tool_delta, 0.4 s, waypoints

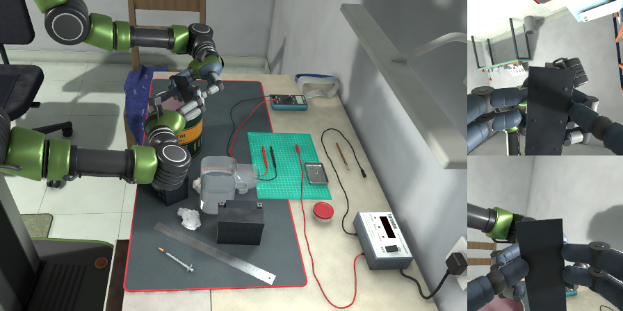R -75 543 823, 33 -26 91, 88 -25 -39, 30, tips 0 -24 129, 12 23 130, -12 23 130. L -71 574 827, -34 26 -91, 88 -25 -40, 43, tips 0 31 129, 12 -29 131, -12 -29 130. Base. Camera 862, 5 67 74, 100 -7 0

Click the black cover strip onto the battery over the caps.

R500500500500501500485t500503499i500498499m500498499 L499500481500501500503t500501500i500498500m500498500 B501500499
